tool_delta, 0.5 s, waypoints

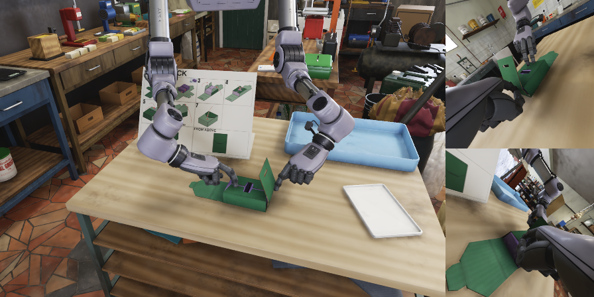R -34 572 704, 26 96 -12, 95 -23 19, 17, tips 33 78 95, 27 111 121, 5 110 125, -11 37 59, -27 36 55. L 204 581 733, -15 99 -4, 77 15 62, 0, tips 33 -79 95, 26 -109 122, 5 -40 64, -11 -38 59, -27 -36 55. Base. Camera 1467, -1 53 85, 100 1 0

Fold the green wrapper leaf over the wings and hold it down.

R503498505503501500497t500500500i500499500m500496500r500500500l500500500 L509484478500500501500t501500500i500497498m500500500r500500500l500500500 B500500500
